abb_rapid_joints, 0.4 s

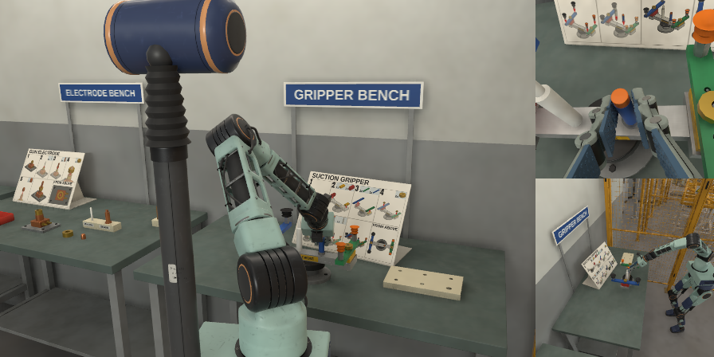R joints -33 50 -49 110 131 33 70, 705 -35 985, 75 0 -66, 0 -100 0, 20. Torso joints 404. Base. Camera -766 -162 1581, 95 19 -25, 19 -98 -3
MoveAbsJ [-33.3,49.5,-49.0,109.8,131.0,33.2,70.2], vmax, fine, tool0;
g_MoveTo 20.2;
Set_torso [403.9];
Set_base [0.0,0.0,0.0];

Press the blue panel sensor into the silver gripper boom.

MoveAbsJ [-33.3,49.3,-48.9,109.9,130.6,32.9,70.3], vmax, fine, tool0;
g_MoveTo 34.7;
Set_base [0.1,0.1,0.0];
